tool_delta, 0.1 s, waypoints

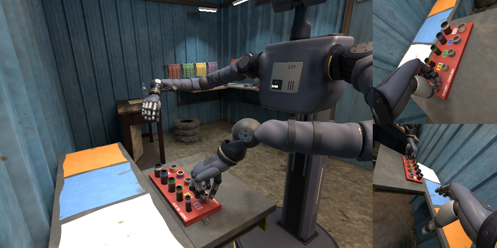R -171 255 948, -3 94 -34, -8 -34 -94, 96, tips 15 -12 123, 21 106 124, 4 106 125, -13 107 122, -28 104 102. L 40 364 485, 0 100 0, 99 0 -17, 7, tips 15 -35 124, 24 -56 126, 5 -58 125, -10 -43 56, -22 -42 51. Base. Camera 1207, -2 29 96, 100 5 0

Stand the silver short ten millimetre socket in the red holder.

R500500500t500500500i500500500r500500500l500500500 L500500504500499500493t502483494i498509497m500509496r500501500l501500500 B500500501
